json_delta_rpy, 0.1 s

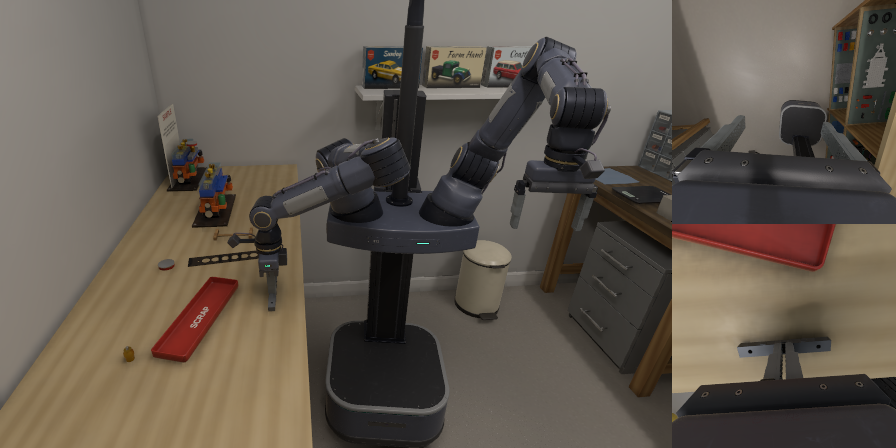R 360 -358 27, 0 0 -100, -99 -16 0, 4. L 495 238 321, 0 0 -100, 0 -100 0, 110. Base. Camera 1243 -130 697, -88 -6 -47, -7 100 1

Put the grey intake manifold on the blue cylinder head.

{"right": {"position": {"x": -12.9, "y": -7.6, "z": 7.7}, "grip": 0.02}}
